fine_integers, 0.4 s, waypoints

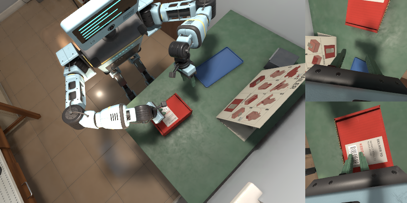R 549 -22 95, -1 43 -90, 100 2 0, 19. L 529 184 180, 37 1 -93, -93 -3 -37, 60. Base. Camera 797 -93 966, -36 7 -93, 58 80 -16
54855,-2186,9523,-19500,-19890,-4418,1874,52879,18403,18045,-20392,19830,-3885,6010,0,0,0

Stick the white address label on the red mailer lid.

52385,-4716,16523,-19489,-19876,-4386,5986,52852,18478,18147,-20391,19828,-3885,6010,3,-2,-9
